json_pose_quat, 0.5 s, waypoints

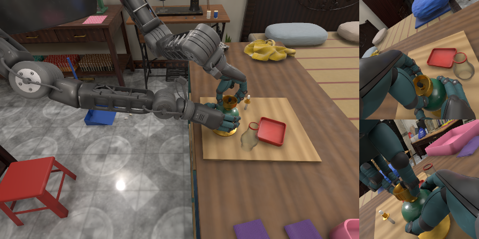R 613 271 83, 5 89 -46, 100 -5 0, 73, tips 17 3 124, 20 91 125, 4 91 125, -12 84 122. L 613 272 138, 1 0 -100, -38 -92 0, 40, tips 14 -18 124, 24 -75 125, 6 -73 125, -10 -42 56. Base. Camera 870 -175 541, -53 47 -70, 68 73 -2
{"right": {"position": [0.613, 0.271, 0.083], "rotation": [0.357, -0.618, -0.589, -0.379], "gripper": 0.073, "thumb": [0.017, 0.003, 0.124], "index": [0.020, 0.091, 0.125], "middle": [0.004, 0.091, 0.125], "ring": [-0.012, 0.084, 0.122]}, "left": {"position": [0.613, 0.272, 0.138], "rotation": [0.001, 0.981, -0.194, 0.003], "gripper": 0.040, "thumb": [0.014, -0.018, 0.124], "index": [0.024, -0.075, 0.125], "middle": [0.006, -0.073, 0.125], "ring": [-0.010, -0.042, 0.056]}, "base": [0.000, 0.000, 0.000]}

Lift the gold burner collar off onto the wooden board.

{"right": {"position": [0.611, 0.271, 0.083], "rotation": [0.357, -0.619, -0.590, -0.376], "gripper": 0.058, "thumb": [0.016, 0.016, 0.124], "index": [0.019, 0.080, 0.126], "middle": [0.004, 0.084, 0.125]}, "left": {"position": [0.614, 0.269, 0.142], "rotation": [-0.001, 0.985, 0.170, 0.006], "gripper": 0.026, "thumb": [0.019, -0.035, 0.121], "index": [0.023, -0.068, 0.124], "middle": [0.006, -0.067, 0.123], "ring": [-0.010, -0.042, 0.057]}}
